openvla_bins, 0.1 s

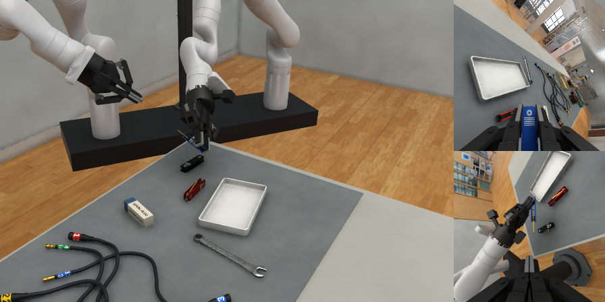R -226 -133 1080, 73 46 50, -56 83 6, 0. L -59 -26 1075, 6 80 -59, -53 -48 -70, 19. Camera 608, 3 -88 -48

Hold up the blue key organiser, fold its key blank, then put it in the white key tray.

125 134 126 138 143 126 1 127 127 125 124 110 134 0
